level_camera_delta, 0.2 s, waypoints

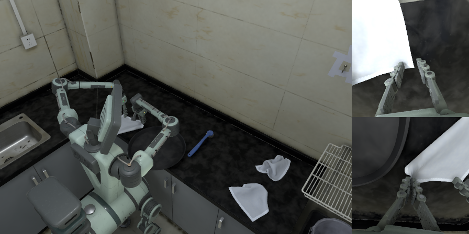R -235 1268 1341, 5 96 26, -82 -11 57, 3. L -388 1289 1437, 0 100 0, -83 0 56, 37. Camera 2027, -1 68 74, 100 1 0

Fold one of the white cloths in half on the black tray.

R500500500500500500502 L500501500500500500482
